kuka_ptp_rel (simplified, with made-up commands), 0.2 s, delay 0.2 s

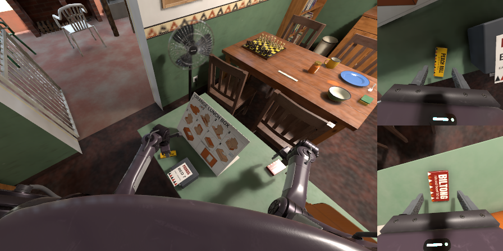R joints 16 7 32 62 11 -79 11, 456 -469 69, -1 1 -100, -81 -59 0, 86. L joints 3 2 -5 79 -17 -81 -48, 458 183 70, 1 0 -100, -94 -35 -1, 60. Torso joints 931. Base. Camera 127 7 850, 56 8 -83, 13 -99 0

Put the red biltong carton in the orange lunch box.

R: PTP_REL {A1 0.12, A2 0.07, A3 0.00, A4 -0.24, A5 -0.02, A6 0.07, A7 0.01}
L: PTP_REL {A1 0.10, A2 0.00, A3 -0.06, A4 -0.12, A5 0.04, A6 0.00, A7 0.02}
